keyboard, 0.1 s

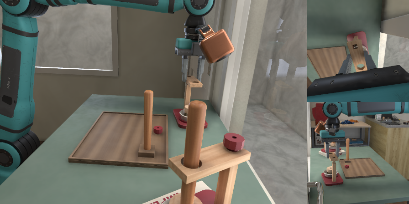R 128 158 679, 0 100 0, 100 0 8, 36. Camera 299, 1 34 94, 100 -4 0

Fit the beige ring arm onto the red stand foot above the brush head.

> f2 x10
